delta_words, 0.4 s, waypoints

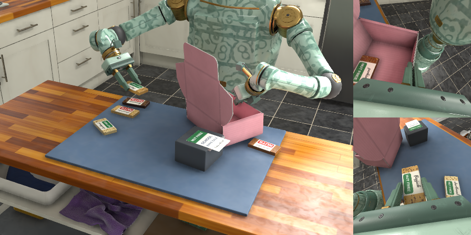R -153 639 1454, 57 64 -51, -66 -1 -75, 47. L 232 682 1415, -28 73 62, 89 -5 46, 3. Base. Camera 774, 1 47 88, 100 -1 0

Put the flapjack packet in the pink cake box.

R left 39 up 18 away 57 ccw 10 close 2 L left 61 down 4 away 19 tipaway 1 ccw 13 tipleft 3 close 3 B500500500
